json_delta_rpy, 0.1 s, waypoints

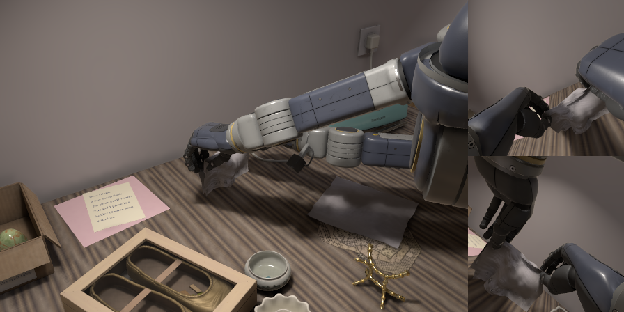R 633 -15 98, 71 16 -68, 67 14 73, 0, tips 16 44 122, 21 60 125, 4 60 125, -12 55 121, -28 57 109. L 609 100 98, 34 5 -94, -92 -19 -34, 0, tips 16 -46 122, 21 -60 125, 4 -59 125, -12 -55 122, -28 -57 109. Camera -19 550 572, 67 -55 -51, -64 -77 -2

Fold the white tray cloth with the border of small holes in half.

{"right": {"position": {"x": 25.3, "y": 9.6, "z": 5.0}, "rotation": {"roll": -0.2, "pitch": -1.0, "yaw": -0.5}, "thumb": {"thumb_x": 0.9, "thumb_y": 9.4, "thumb_z": -4.1}, "index": {"index_x": -0.9, "index_y": -11.0, "index_z": -3.7}, "middle": {"middle_x": -0.3, "middle_y": -3.1, "middle_z": -1.7}, "little": {"little_x": 0.1, "little_y": 0.0, "little_z": 0.0}}, "left": {"position": {"x": 25.3, "y": 9.6, "z": 3.4}, "rotation": {"roll": 0.6, "pitch": -0.6, "yaw": 0.0}, "thumb": {"thumb_x": 1.0, "thumb_y": -10.5, "thumb_z": -4.6}, "index": {"index_x": -0.7, "index_y": 10.2, "index_z": -3.4}, "middle": {"middle_x": 0.2, "middle_y": 3.6, "middle_z": -2.4}, "ring": {"ring_x": 0.0, "ring_y": -0.4, "ring_z": 0.0}, "little": {"little_x": 0.1, "little_y": -0.3, "little_z": 0.0}}}
